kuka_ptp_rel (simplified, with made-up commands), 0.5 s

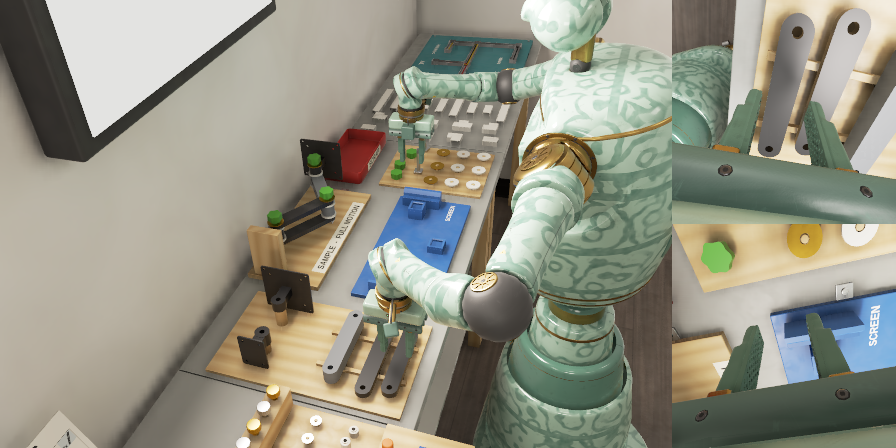R joints 57 40 -50 102 112 -134 3, 477 -230 113, 0 1 -100, -100 -9 0, 40. L joints 58 92 -79 131 95 -81 -20, 295 392 76, 0 0 -100, 100 5 0, 40. Torso joints 334. Base. Camera -27 1202 1018, 38 -71 -59, -91 -41 -8

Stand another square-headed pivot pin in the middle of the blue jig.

R: PTP_REL {A1 -4.60, A2 5.94, A3 9.12, A4 -6.91, A5 -2.92, A6 2.63, A7 -16.80}
L: PTP_REL {A1 0.08, A2 0.12, A3 0.08, A4 0.07, A5 0.15, A6 -0.06, A7 -0.06}
SET_torso({t1 -0.9})
